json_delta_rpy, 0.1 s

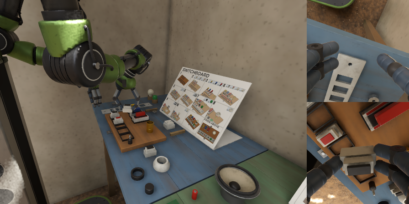R 328 35 936, 0 -9 -100, 85 -52 4, 38, tips 0 -27 144, 12 28 146, -12 28 146. L 227 274 892, 0 1 -100, -17 98 1, 48, tips 0 33 145, 12 -32 147, -12 -32 146. Base. Camera 73 -599 1226, 49 79 -36, 85 -52 3

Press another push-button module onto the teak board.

{"right": {"position": {"x": -7.1, "y": 13.9, "z": -10.5}, "rotation": {"roll": -0.7, "pitch": 0.1, "yaw": 5.3}, "grip": 0.18}}
